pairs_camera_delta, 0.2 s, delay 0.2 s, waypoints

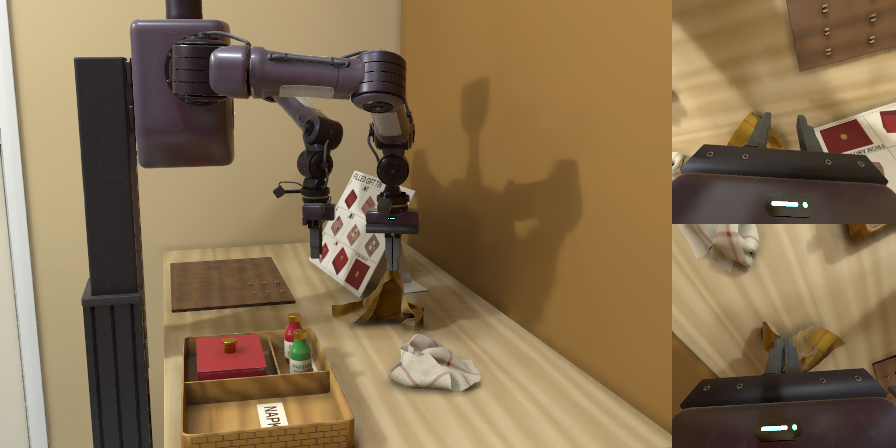R 123 88 1670, 1 98 20, -98 -3 19, 2. L -46 65 1846, 1 98 20, 13 -20 97, 37. Base. Camera 573, -1 -98 -20

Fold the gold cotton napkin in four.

R: position x=+0 y=+0 z=+0 rotation rx=-0.3 ry=+0.1 rz=+0.2 grip=+1 | L: position x=+30 y=+47 z=-50 rotation rx=-0.1 ry=-12.8 rz=-3.0 | base forward=+1 left=+0 turn_left=+0.0
